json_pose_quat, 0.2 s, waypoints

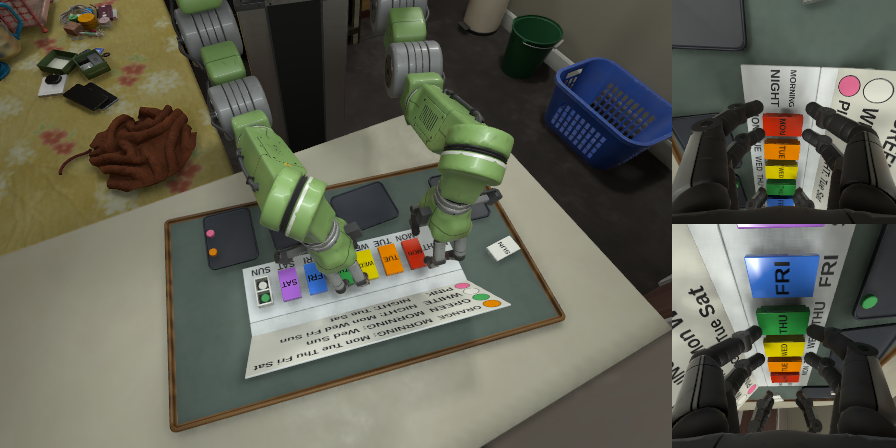R 567 -21 59, -1 32 -95, -100 -3 0, 49, tips 19 -32 147, 18 33 147, -18 33 146, -18 -32 146. L 565 141 69, 0 3 -100, 100 3 0, 46, tips 18 31 146, 18 -31 146, -18 -31 147, -18 31 147. Base. Camera 810 -107 666, -48 12 -87, 23 97 0
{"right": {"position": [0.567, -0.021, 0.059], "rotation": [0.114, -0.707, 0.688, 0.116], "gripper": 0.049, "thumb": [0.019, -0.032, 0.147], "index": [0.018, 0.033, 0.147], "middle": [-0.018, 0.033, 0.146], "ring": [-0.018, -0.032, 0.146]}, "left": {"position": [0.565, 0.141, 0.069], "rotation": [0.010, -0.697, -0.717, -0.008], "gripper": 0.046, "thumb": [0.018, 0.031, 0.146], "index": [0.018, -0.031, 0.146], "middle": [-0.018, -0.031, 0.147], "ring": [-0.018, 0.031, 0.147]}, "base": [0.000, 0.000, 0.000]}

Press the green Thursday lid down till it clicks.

{"right": {"position": [0.567, -0.021, 0.057], "gripper": 0.042, "thumb": [0.019, -0.028, 0.146], "index": [0.018, 0.027, 0.146], "middle": [-0.018, 0.027, 0.145], "ring": [-0.018, -0.026, 0.145]}, "left": {"position": [0.571, 0.172, 0.080], "rotation": [-0.024, -0.678, -0.734, 0.026], "gripper": 0.048, "thumb": [0.018, 0.032, 0.146], "index": [0.018, -0.032, 0.146], "middle": [-0.018, -0.032, 0.146], "ring": [-0.018, 0.031, 0.146]}}
